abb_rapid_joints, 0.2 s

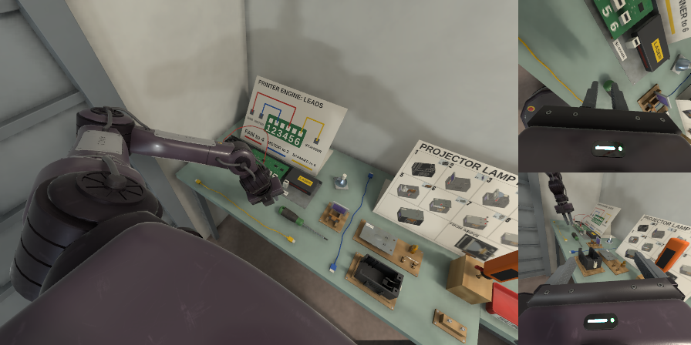R joints -1 76 -58 81 39 64 -130, 395 -343 176, 49 87 -7, 84 -45 31, 110. L joints 43 68 -76 109 -42 -33 -13, 447 271 88, 36 -5 -93, 75 -57 33, 24. Torso joints 855. Base. Head 40 52. Camera 112 47 759, 47 39 -79, 64 -77 0
T_ROB_R: MoveAbsJ [-1.2,76.2,-58.0,80.7,38.8,63.8,-129.8], vmax, fine, tool0;
T_ROB_R: g_MoveTo 110.0;
T_ROB_L: MoveAbsJ [43.0,67.5,-76.5,109.1,-41.9,-32.7,-12.9], vmax, fine, tool0;
T_ROB_L: g_MoveTo 23.7;
Set_torso [854.7];
Set_base [0.0,0.0,0.0];
Set_head [39.8,52.1];

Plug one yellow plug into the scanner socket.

T_ROB_R: MoveAbsJ [-1.2,76.3,-58.0,80.8,38.8,63.8,-129.7], vmax, fine, tool0;
T_ROB_L: MoveAbsJ [44.5,65.3,-76.2,108.1,-47.3,-28.1,-1.9], vmax, fine, tool0;
Set_base [-0.1,-0.1,0.0];
